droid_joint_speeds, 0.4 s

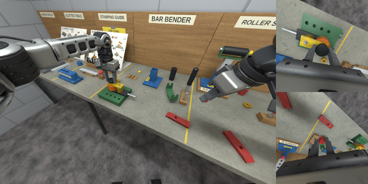R joints 117 80 -94 139 -84 87 -136, 336 -258 183, 33 9 -94, -26 97 0, 21. L joints 97 16 -99 54 -80 88 -166, 580 128 102, -1 0 -100, 39 92 -1, 41. Torso joints 393. Base. Head -3 42. Camera 124 -5 413, 74 -4 -67, -5 -100 0

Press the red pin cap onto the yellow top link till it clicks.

[0.00, 0.00, 0.00, 0.00, 0.00, 0.00, 0.00, 1.00, 0.00, 0.00, 0.00, 0.00, 0.00, 0.00, -0.02, 0.49, 0.000, 0.000, 0.000, 0.000, 0.00, 0.00]
